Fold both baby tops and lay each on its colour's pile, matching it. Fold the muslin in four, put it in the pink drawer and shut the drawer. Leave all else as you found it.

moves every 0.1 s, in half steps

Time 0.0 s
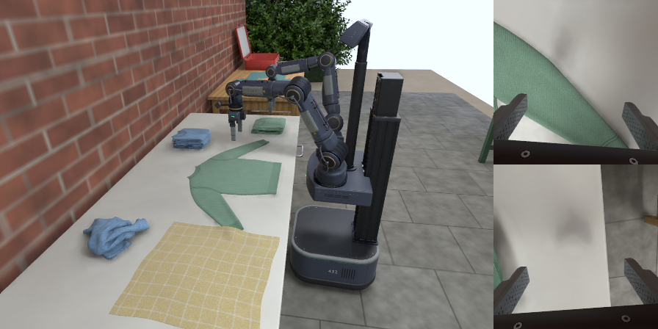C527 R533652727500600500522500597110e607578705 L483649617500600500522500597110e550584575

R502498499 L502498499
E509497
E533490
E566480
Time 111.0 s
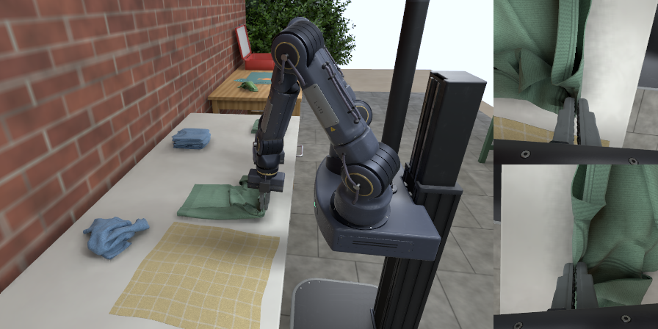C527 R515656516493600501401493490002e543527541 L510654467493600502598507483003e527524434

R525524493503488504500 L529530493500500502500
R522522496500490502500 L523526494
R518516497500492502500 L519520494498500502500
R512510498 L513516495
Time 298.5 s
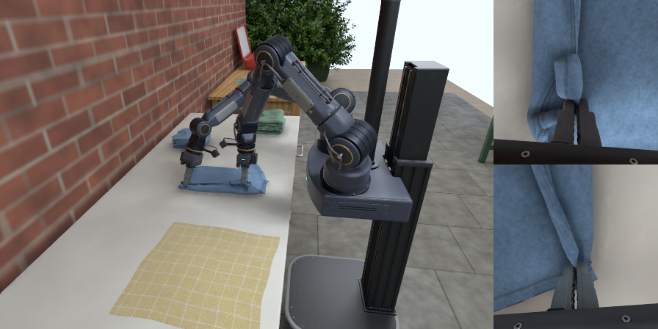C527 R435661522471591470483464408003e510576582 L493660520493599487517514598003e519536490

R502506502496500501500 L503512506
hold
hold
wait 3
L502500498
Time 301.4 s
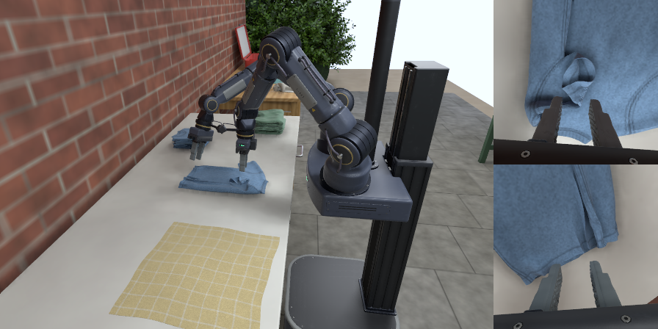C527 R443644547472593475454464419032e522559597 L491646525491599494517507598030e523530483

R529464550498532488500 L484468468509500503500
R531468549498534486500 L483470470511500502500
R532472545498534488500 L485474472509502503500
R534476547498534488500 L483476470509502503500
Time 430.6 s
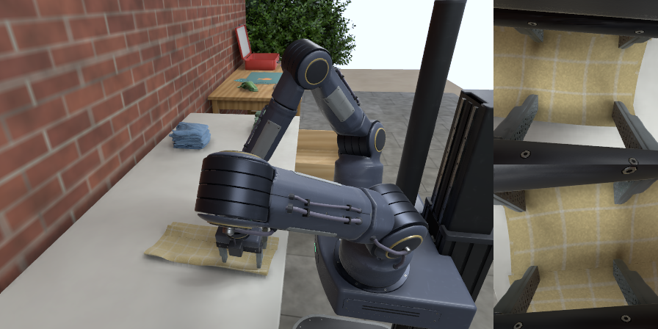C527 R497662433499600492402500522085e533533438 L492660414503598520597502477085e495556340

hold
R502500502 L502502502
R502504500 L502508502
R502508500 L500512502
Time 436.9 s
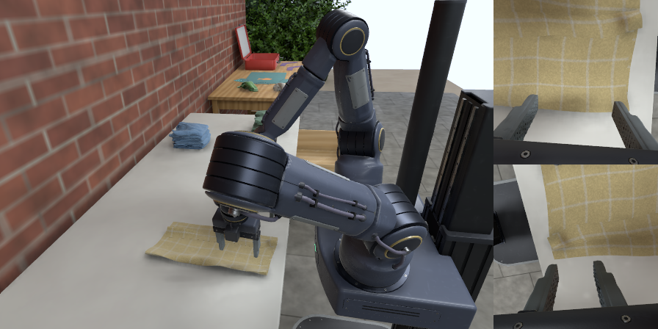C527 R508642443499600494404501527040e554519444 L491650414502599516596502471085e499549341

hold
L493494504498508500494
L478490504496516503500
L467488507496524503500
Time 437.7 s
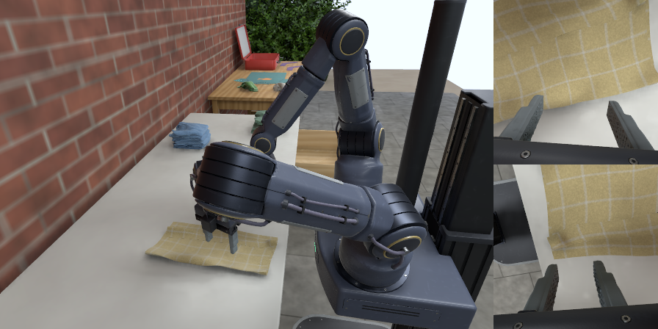C527 R508642443499600494404501527040e554519444 L477646417503600508581503441073e495554343

L455490507493534506494
L455492509493534506500
L453494508493534504494
L455494509493534504500
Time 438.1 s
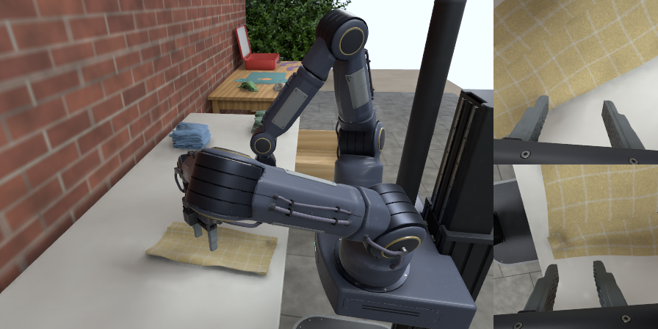C527 R508642443499600494404501527040e553519444 L467645418502600502563501423061e491558347

L455496507495534505494
L456498507497534505500
L455498507498534502494
L455500509500534500500
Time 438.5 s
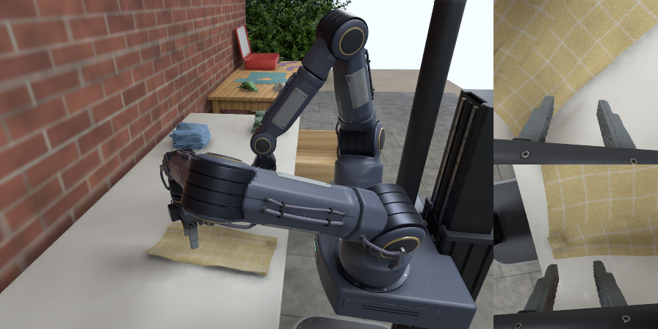C527 R508642443499600494404501527040e553519444 L457645420500600500542500409049e488561351

L455500509500534500497e485530515
L455502509500536502500e485532515
L457502509500536502500e486528519
L457504509500534502500e487526519
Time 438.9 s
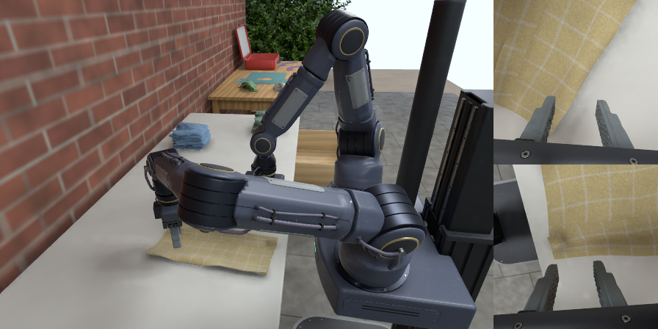C527 R508642443499600494404501527040e554519444 L447645421500600500516500401046e485567355

L457504509500534500500
L457506509500536500500
L457506509500534502500
L460508506500530502500
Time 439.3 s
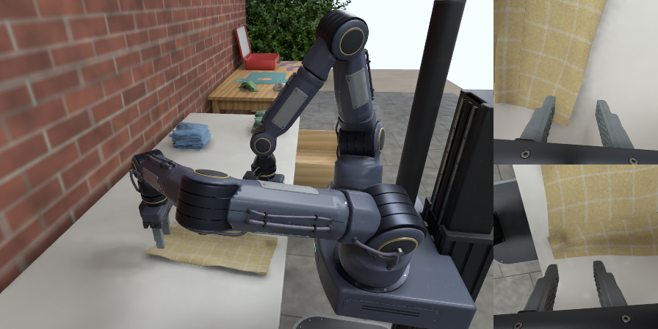C527 R508642443499600494404501527040e554519444 L437647423500600501491501400046e482573360

L466506505500528502500
L475504505500522502500
L482504504500514500500
hold
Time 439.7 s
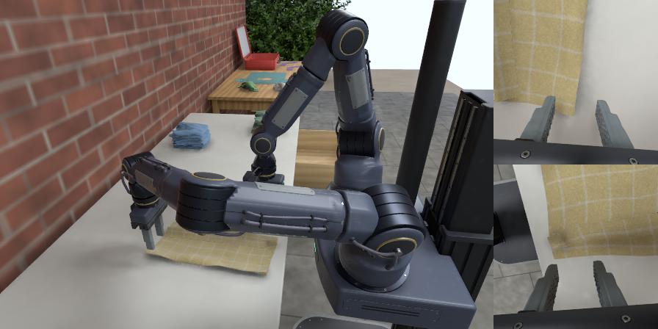C527 R508642443499600494404501527040e554519444 L432648423501600500477501403046e481576364

hold
hold
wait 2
R504500499
R506502499502502498500
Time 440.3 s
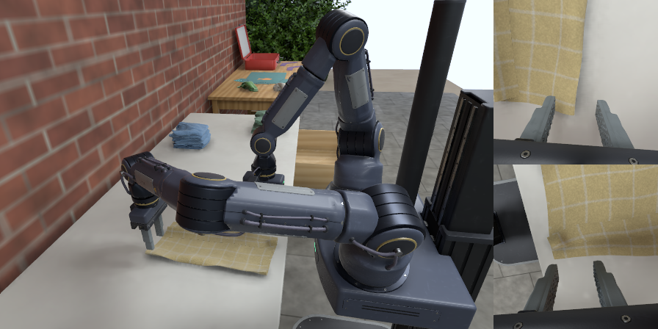C527 R508642443499600494404501527040e554519444 L432649423501600500477501403046e481576364

R510506498503504495500e491504498
R511508496503506493500e484504503
R515510495502508491500e483506506
R519514492504510489500e478508504
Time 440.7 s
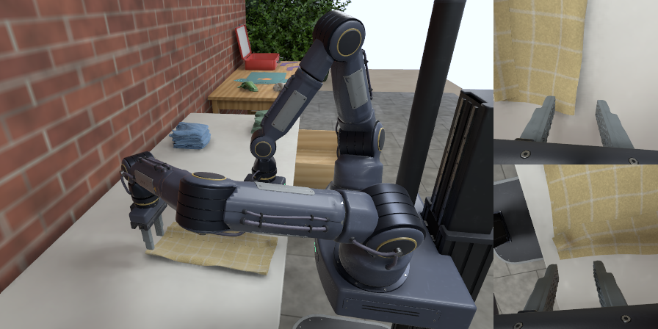C527 R511644442504600496405505531040e552520444 L432648424501600500477501403046e481576364

R523516491505514487500e475510505
R527516491507516484500e473510508
R529516490509518484500e469512508
R528518488511518485500e467514511
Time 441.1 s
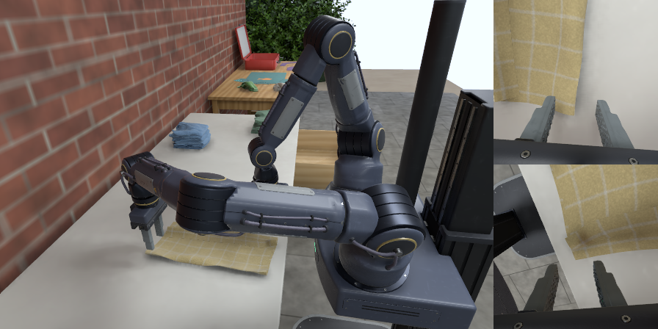C527 R516648440515599501410513542040e546522446 L432648423501600500477501403046e481576364

R526516489511518485500e464516513
R526516489514520487500e462516516
R526516487516524487500e460518516
R523514485516524491500e459520519
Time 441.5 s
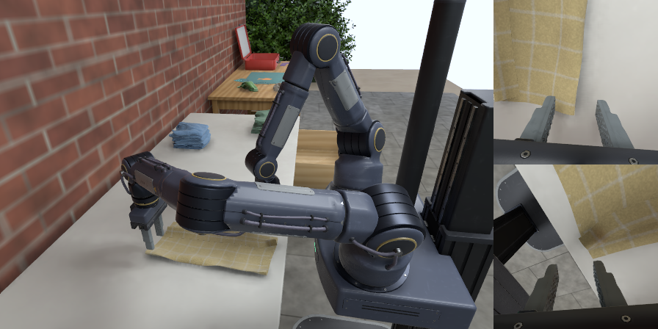C527 R521652437525596508419516556040e539525448 L432648424500600500477501403046e481576364

R520512486517524493500e460522522
R515510483516526497500e460522524
R511510482516528499500e458526527
R504506479517528503500e457526531
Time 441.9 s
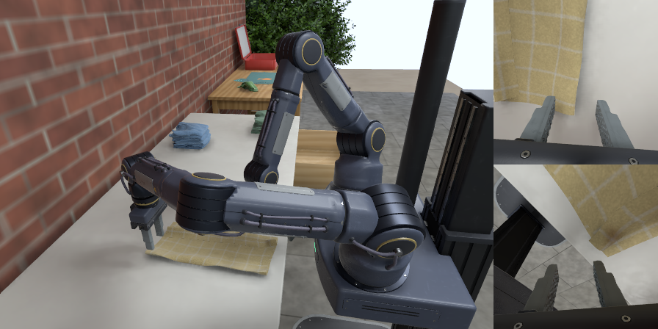C527 R524654434530594514430512570040e530530453 L432649423501600500477501403046e481576364

R497504476515528505500e459528531
R492502473512530510500e464528532
R488500472511532514500e464528534
R481496469509534516500e466528535
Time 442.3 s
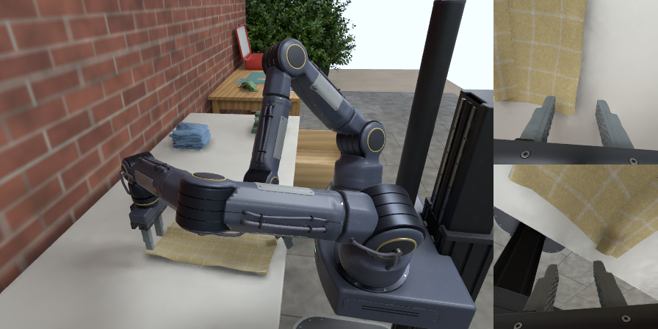C527 R523655428528594518446500584040e523536459 L432649423501600501477501403046e481576364

R477494468506534517500e468528535
R473492467502536518500e471530537
R470488465500536518500e475528536
R469484468498536519500e478528533
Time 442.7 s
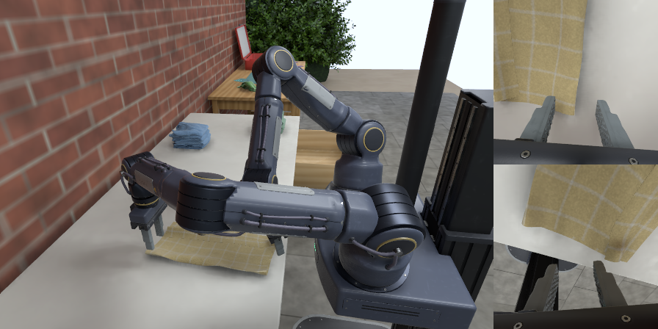C527 R517653421521597515469492595040e517541467 L432649423501600501477501403046e481576364

R465482468498536519500e480526533
R466482472495536517500e482524530
R466482474493534516500e485522527
R469482478493530516500e487520525
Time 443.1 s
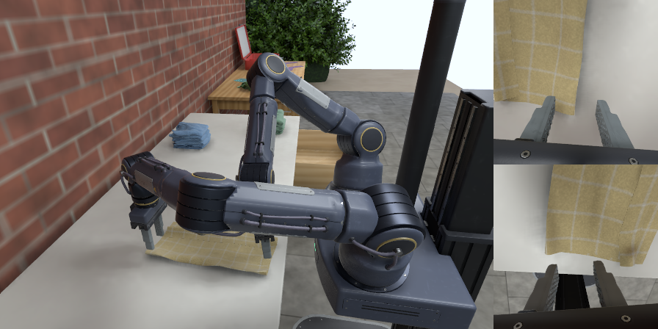C527 R508649414510599507500493600040e513546473 L432648424501600501477501403046e481576364

R471482479495528513500e488520523
R474482483494526511500e492516520
R479484488494520509500e493512518
R486488493495514507500e495510513
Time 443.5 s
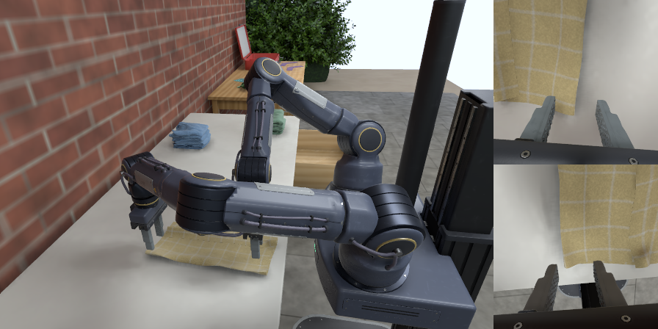C527 R502646410502600502519498598040e511549477 L432648423501600501477501403046e481576364

R491492494497510505500e496508509
R495494497
hold
hold
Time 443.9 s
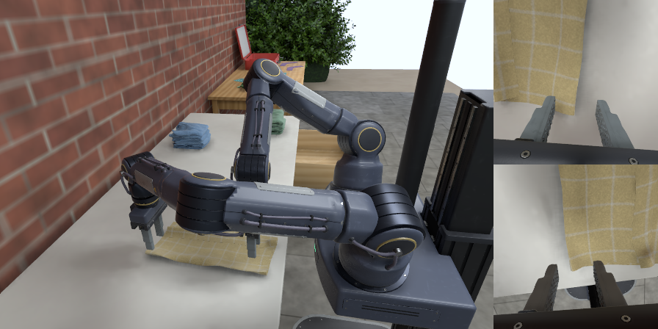C527 R501645409500600500523500597040e511550478 L432649424501600500477501403046e481576364

hold
R502510500498500500506 L502506502498502502500
R502520498 L502514502
R502532498498500500500 L502524502498500500500
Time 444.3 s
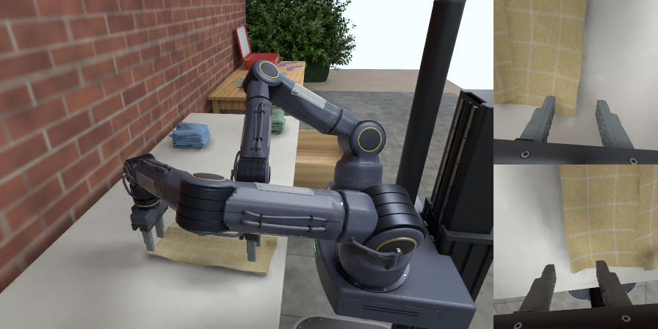C527 R501648409500600499523501597046e510551478 L432651424500600500477500403046e481577364

R499538494 L502530500498500500500
R501542494498498500500 L502532500496500501500
R501542494496498501500 L502530500e495524507
R501538496 L502528502498502500500
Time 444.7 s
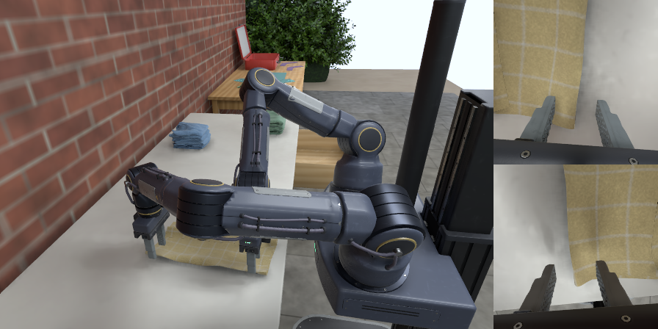C527 R501657407500600498522502598046e507556475 L432658424500600498477498403046e480580365

R500532498498500500500 L502524500498502500500
R499522496e490520500 L502518502498500502500
R502516498498500502500 L502512502
R502508500 L502504500498500500500
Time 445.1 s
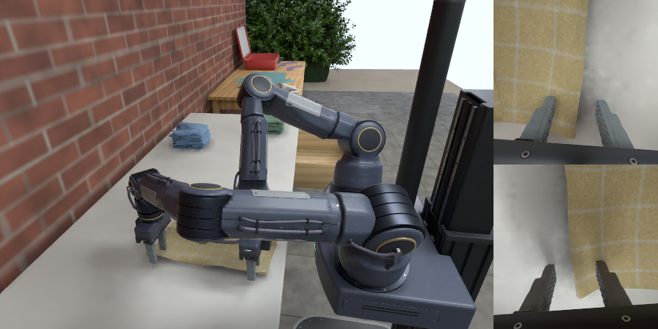C527 R500662407499600497522504597046e505560474 L432662424499600497476497403046e480583366

R502502502 L502500500
hold
hold
R502500500
R502504500 L502504500
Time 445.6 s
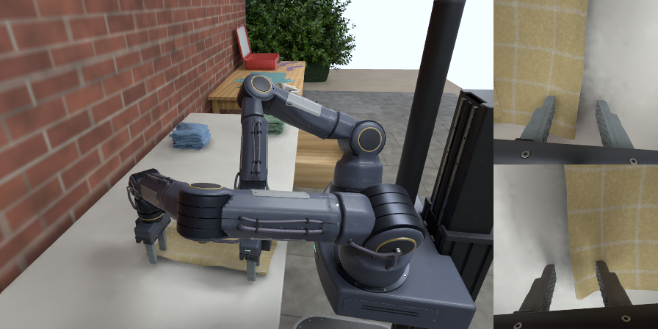C527 R500662407499600496522504597046e505560474 L432662424499600496476496403046e480583366

R502510500 L502512500
R500514502 L502516500
R500514502 L502514502502498500500
R502512502 L502514500
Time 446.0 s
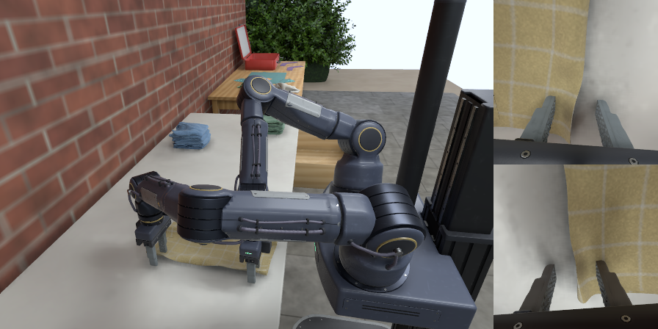C527 R500664407499600497522504597046e505561473 L432664424499600496476496403046e480584366

R502510502 L502510500
R500506502 L502508500
L502506500
R502504502
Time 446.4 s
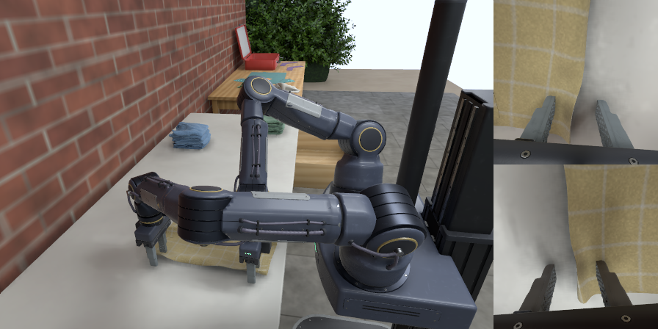C527 R500664407500600497522503597046e505561473 L432664424499600498477498403046e480584366

R502504502498498500500 L502504500
hold
R500502502498500500500
hold
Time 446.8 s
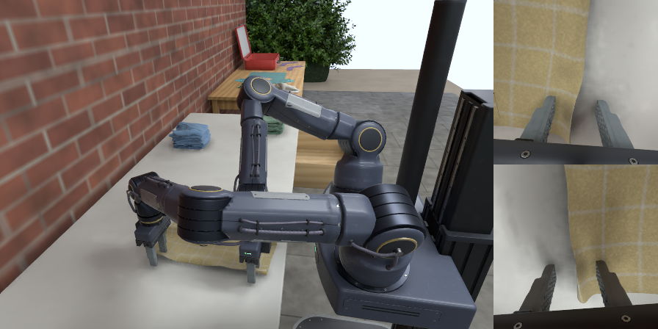C527 R500664407500600497522503598046e505561473 L432664424499600498477498403046e480584366

R502504502
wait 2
R502504502500500500497 L502504500498500500497
R502502502
hold
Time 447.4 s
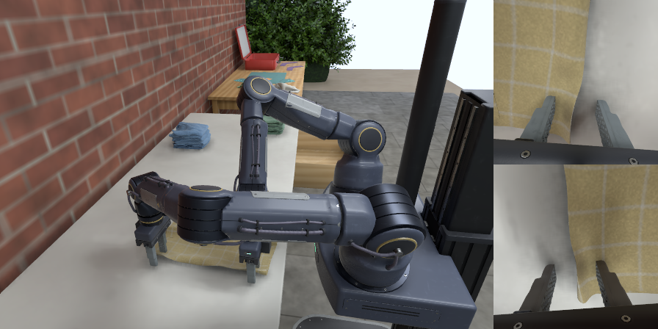C527 R500664407500600497522503598045e505561473 L432664424499600498477497403045e480584366

hold
R502502500498500500497 L504502499498500500497
hold
R502502500498500500497 L502502500498500500497
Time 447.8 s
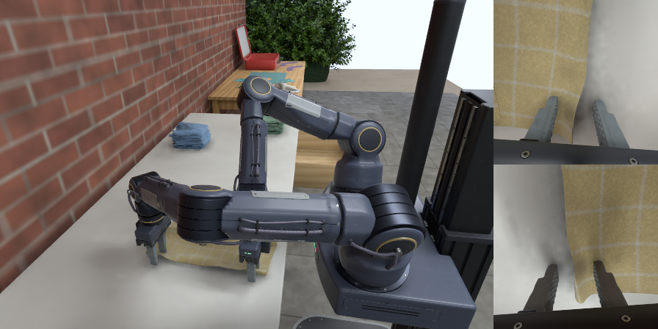C527 R500664407500600497522503597037e505561473 L432664424499600497477497403037e480584366

hold
R502502500498500500497 L504502497498500500497
hold
R502502500500498502497 L502502498500500500497
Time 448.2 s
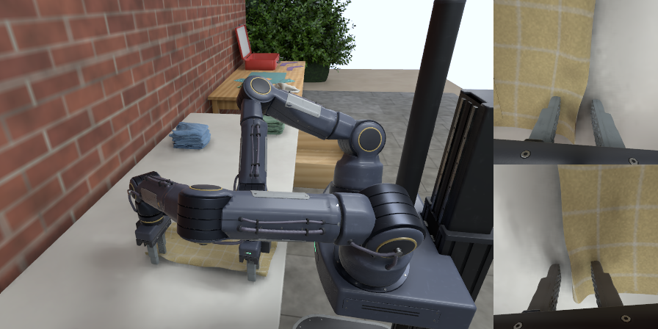C527 R500664407500600496522503597031e505561473 L432664424499600497477497403031e480584366

hold
R502502500500500500497 L502502500498500500497
hold
R502502502498500500497 L504502499500500498497
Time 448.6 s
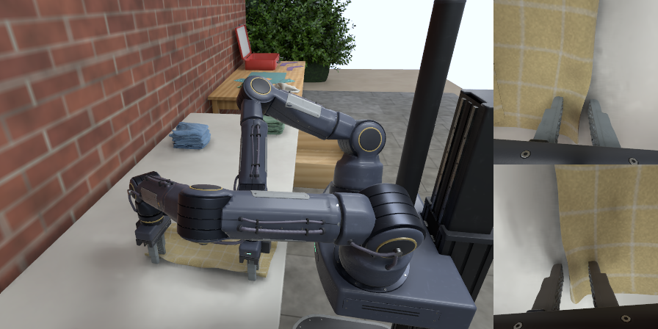C527 R500664407500600497522503598026e505561473 L432664424499600497476497403026e480584366

hold
R502502500498500500497 L502502500498500500497
hold
R502502500500500500497 L502502498498500500497
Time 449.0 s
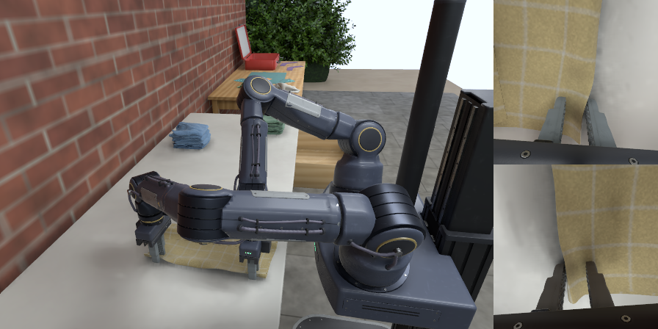C527 R500664407500600496522504598020e505561473 L432664424499600497476497403020e480584367

hold
R502502500500500500497 L504504497500500500497
hold
R502504500498500500497 L504504499500500500497
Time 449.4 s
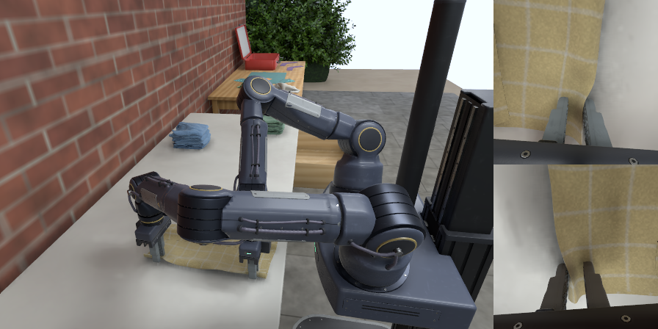C527 R500664407500600497522503598014e505561473 L432664424499600497476497403014e480584366

hold
R502502502500500500497 L502504500498500498497
hold
R502504502500500502497 L502504498498500500497
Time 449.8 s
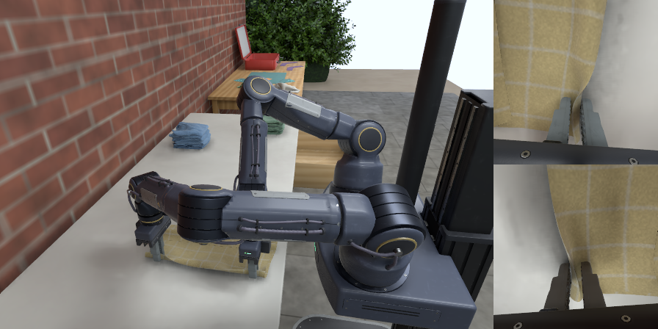C527 R500664407500600497522503598012e505561473 L432664424499600497476497403011e480584367

hold
R502504502500500500497 L504504499500500500497
hold
R502502502500500500497
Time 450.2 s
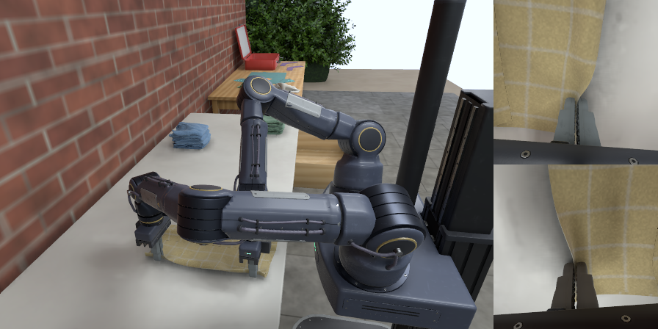C527 R500664407500600496522504598002e505561473 L432664424499600497476497403002e480584366

hold
hold
R503504504500500500508 L505504503
R503504505
R504504507 L505504505
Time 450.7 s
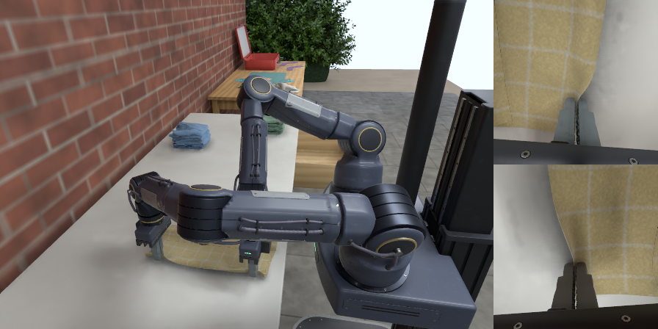C527 R500664407500600496522504598002e505561473 L432664424499600497476497403002e480584366

R504504507 L506504507
R504504509 L506504509
R504504509 L506504509
R504504509 L506504507
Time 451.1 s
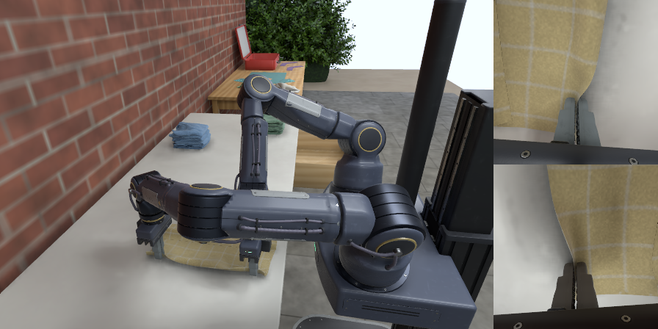C527 R500664408500600496522504598002e505560474 L432664425499600497476497403002e480584367

R504504509 L506504507
R504504509 L506504507
R504504509 L504504507
R506504509 L504504507
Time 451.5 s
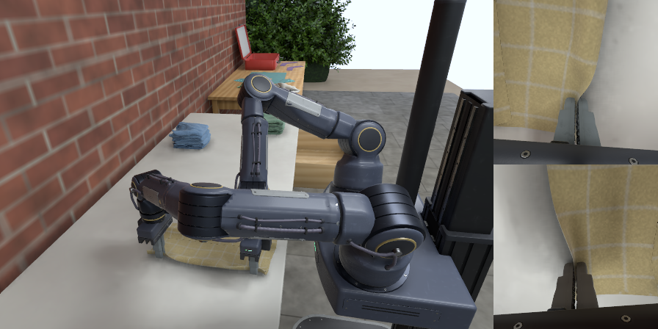C527 R501664409500600496522504598002e505560475 L433664426499600497476497403002e480584368

hold
R503504505
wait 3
L504504501
hold
R503502504
hold
hold
R503490504502500500504 L505492503500500500497
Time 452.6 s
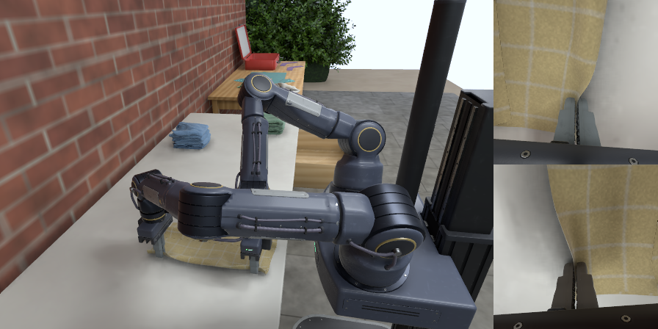C527 R501664410500600496522504598002e506560475 L433664427499600497476497403002e480584369

R503476505 L505478505502500498500
R504460507504500499500 L506458507504498497500
R506450511506500501500 L504448509504498499504
R507446513 L505446515504500499500
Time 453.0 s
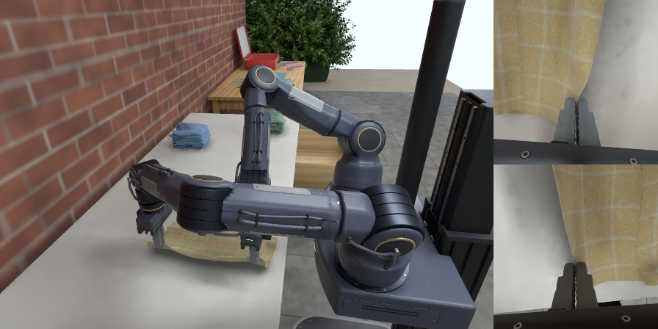C527 R501655412499600500522501598002e508554477 L433655429500600499477499403002e480580368

R508448517502500500500e517474525 L508448517
R506450521e519478531 L506448521
R507450525e521474532 L507448525
R510452529e523474532 L509452527
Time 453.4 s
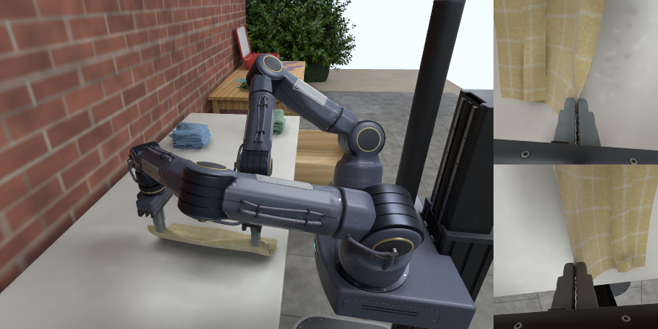C527 R502645416500600500522500598002e513548483 L434646433501600500477500403002e481575371

R510454529e525474534 L509454527
R508456531e527476533 L510454531
R511456533e530476535 L511454533
R511458534e531478534 L511458534
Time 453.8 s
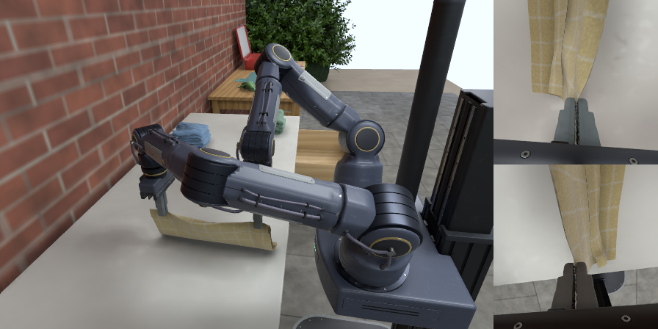C527 R504636422500600500522500598002e519542491 L436636439501600500477500403002e482571376

R511460536e534478536 L510458537
R511460536e534478536 L510458537
R511460534e535480532 L511460534
R510462529e532482528 L510464531
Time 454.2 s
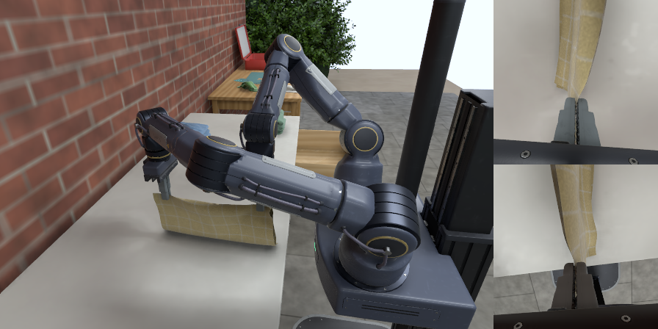C527 R506626431500600500522500598002e527537498 L438627448501600500477500403002e484568383

R507468525 L509466525
R506474519 L506474519
R505482513 L504482511
R503490505 L503490505
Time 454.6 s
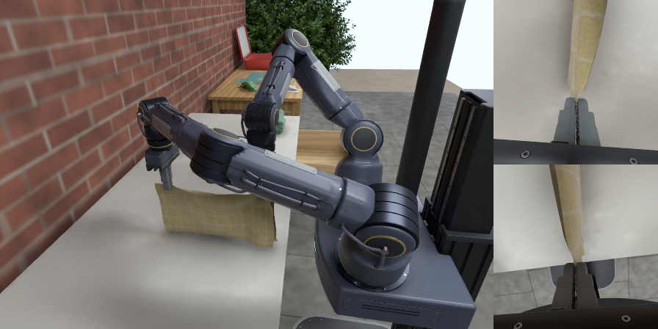C527 R507622434500600500522500598002e532534502 L439622451501600500477500403002e485566388

hold
hold
hold
hold
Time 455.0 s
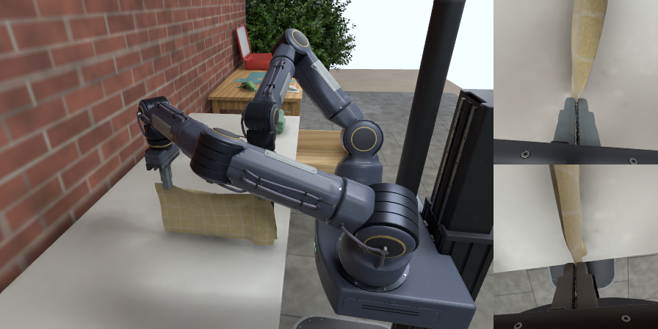C527 R507621434500600500522500598002e532534502 L439622451501600500477500403002e485566389

hold
R502500498 L504500497
hold
hold
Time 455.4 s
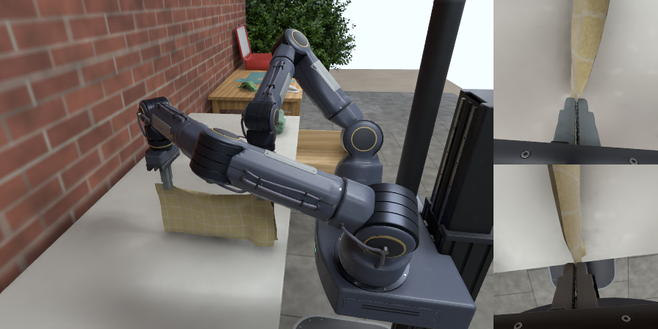C527 R507622434500600500522500598002e532534502 L439622451501600500477500403002e485566388

hold
hold
hold
hold
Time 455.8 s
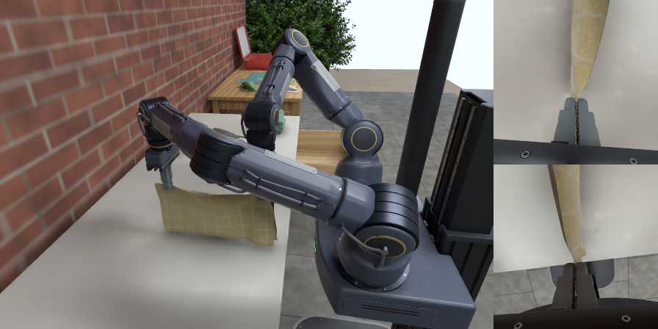C527 R507622434500600500522500598002e532534502 L439622451501600500477500403002e485566388

hold
hold
R501508494502500500500 L501506494502500500500
R500516488506502499500 L500514488504500501500
R498526482508502498500 L496522480508500500500
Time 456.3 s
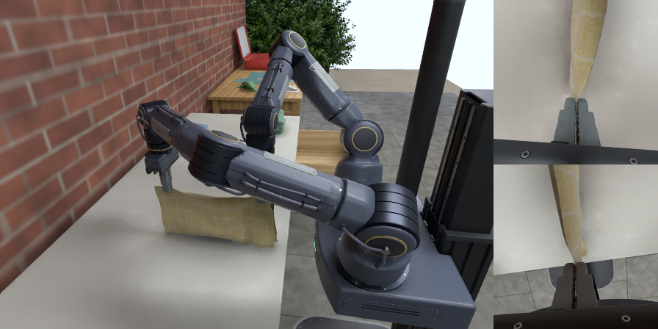C527 R507623433501600502522498597002e530535500 L438623450500600501477501403002e485566386

R495530476508500500500 L495528476510500500500
R495532475508500500500 L495530475510500498500e487524458
R497532474510500500500 L495530475510500498500e489524457
R497530474512500498500 L495532475512500498500
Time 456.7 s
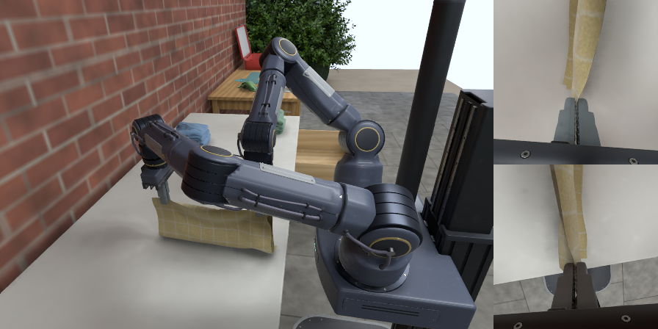C527 R505631427501600510523490597002e523538492 L437631444501600509477509403002e482570377

R494530473512500498500 L496530472512500498500
R494530473512500498500 L496528472512500498500
R494530473512500500500e468530451 L494528473512500498500
R494528473512500500500 L494528473512500498500
